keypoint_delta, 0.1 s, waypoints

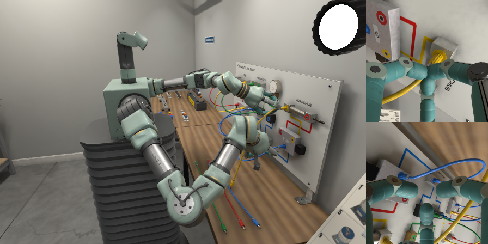R 294 403 728, 51 63 58, -71 -8 70, 25, tips 0 -21 132, 17 11 133, -18 10 133. L 381 270 829, 89 46 -9, 38 -60 71, 0, tips 0 8 134, 8 -4 133, -7 -3 133. Base. Camera 610, -1 35 93, 100 4 0

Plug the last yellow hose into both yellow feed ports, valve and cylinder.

R479513493482514501496502499t500501501i500500500m501500500 L499501501510485514492513482t500479479i473514471m528515469 B500500500
